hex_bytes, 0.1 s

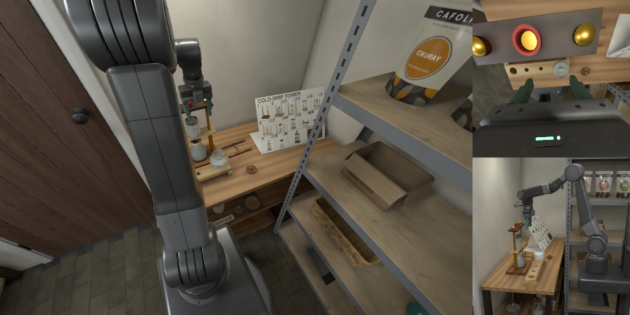R -147 414 619, -1 100 -1, 91 1 42, 74. Base. Camera 1458, 0 73 68, 100 0 0

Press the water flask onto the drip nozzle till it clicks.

78585291180080080052F800800800
